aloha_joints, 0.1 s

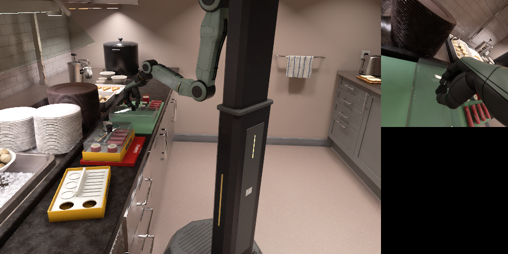R joints -10 1 107 1 -71 -3, 574 113 982, 0 -1 -100, 98 22 0, 27, tips 20 30 148, 30 76 149, 8 76 149, -13 52 68. Torso joints 834. Base. Camera -826 1032 1510, 66 -65 -37, -70 -72 2
[-0.178, 0.024, 1.860, 0.023, -1.239, -0.045, 0.24, 0.020, 0.030, 0.148, 0.030, 0.076, 0.149, 0.008, 0.076, 0.149, -0.013, 0.052, 0.068, 0.834, 0.000, 0.000, 0.000]

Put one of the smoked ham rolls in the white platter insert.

[-0.178, 0.025, 1.859, 0.023, -1.239, -0.045, 0.35, 0.020, 0.025, 0.149, 0.030, 0.084, 0.150, 0.008, 0.085, 0.150, -0.013, 0.051, 0.074, 0.834, 0.000, 0.000, 0.000]
